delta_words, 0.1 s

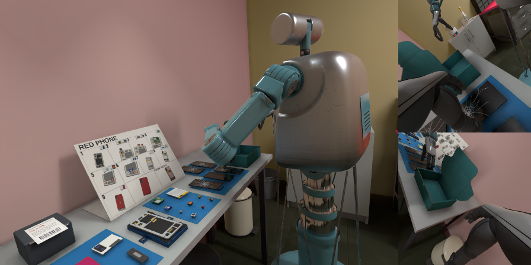R 439 280 1371, 0 100 0, -99 0 15, 96, tips 15 -12 123, 21 106 124, 4 106 125. L 118 387 1050, 1 100 1, -53 2 -85, 77, tips 15 -1 124, 21 -93 125, 4 -92 125. Base. Camera 433, -2 19 98, 100 9 0

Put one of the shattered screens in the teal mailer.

R right 0 L down 24 away 2 tipaway 0t500500500i500500501m500500500 B500500500
